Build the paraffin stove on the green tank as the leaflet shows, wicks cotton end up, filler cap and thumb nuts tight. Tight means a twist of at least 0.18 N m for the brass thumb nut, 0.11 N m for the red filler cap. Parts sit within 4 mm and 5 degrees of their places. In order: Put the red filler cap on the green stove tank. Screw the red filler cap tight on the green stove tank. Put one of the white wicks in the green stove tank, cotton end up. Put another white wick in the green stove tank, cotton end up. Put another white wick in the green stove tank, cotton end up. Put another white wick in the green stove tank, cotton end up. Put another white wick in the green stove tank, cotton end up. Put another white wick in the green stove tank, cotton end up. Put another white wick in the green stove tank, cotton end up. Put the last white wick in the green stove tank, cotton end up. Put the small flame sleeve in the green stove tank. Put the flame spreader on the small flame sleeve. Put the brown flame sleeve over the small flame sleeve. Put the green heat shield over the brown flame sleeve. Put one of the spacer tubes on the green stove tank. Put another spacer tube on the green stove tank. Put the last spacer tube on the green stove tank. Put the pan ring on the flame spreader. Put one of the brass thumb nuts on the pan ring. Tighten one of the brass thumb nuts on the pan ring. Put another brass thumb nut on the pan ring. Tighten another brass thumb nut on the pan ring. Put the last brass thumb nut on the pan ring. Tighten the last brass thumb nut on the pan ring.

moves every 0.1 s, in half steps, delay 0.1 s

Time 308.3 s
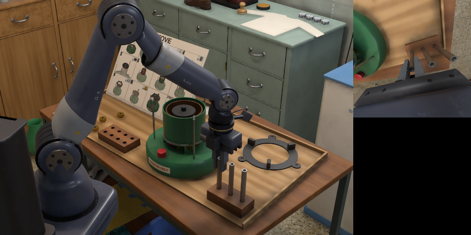C530 R527706531500600500572500431013e466589517

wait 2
R498484501
R498464501
R500444500
R498430501
R490414503501502502500
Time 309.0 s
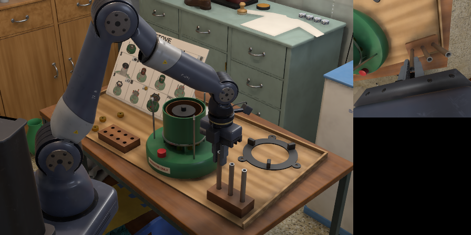C530 R527697531500600500572500431013e460586515

R482406508500504500500
R468408519500506500500
R455414529501506502500
R447420538500506500500
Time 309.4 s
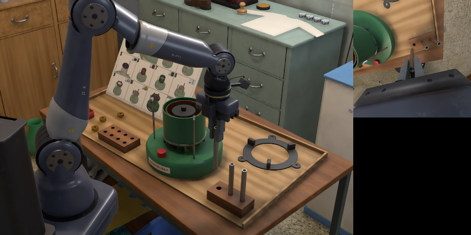C530 R521677534500600500570500428013e446581513

R442426543500508500500
R439430551501510502500
R438434555501510502500
R437438560501508502500
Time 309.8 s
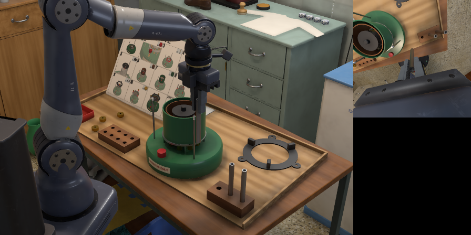C530 R510662543500600500566500425013e436579511

R438444564501508502500
R441448567500510500500
R443452571500510500500
R443454577501508502500
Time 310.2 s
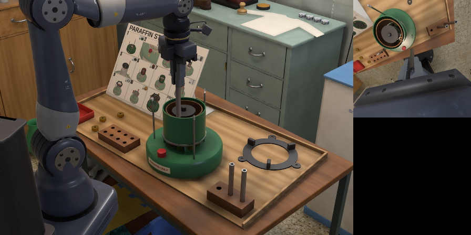C530 R497650557501600499560499420013e428578509

R446460580501508502500
R449468583503508501500
R450478587503508501500
R460498580
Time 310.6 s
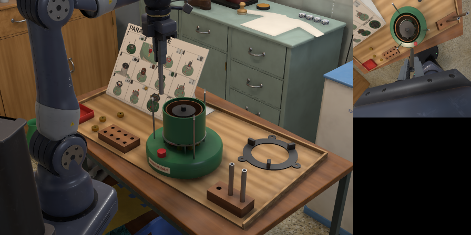C530 R485640574500600499555499417013e428578512

R473516567501504502500
R484524543
R493524517
R499514503
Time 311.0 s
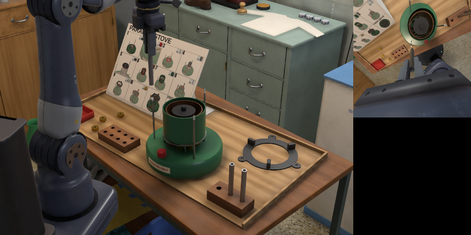C530 R478642588500600499552499415013e431579518

hold
hold
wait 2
R502514499499500498500
R503530501
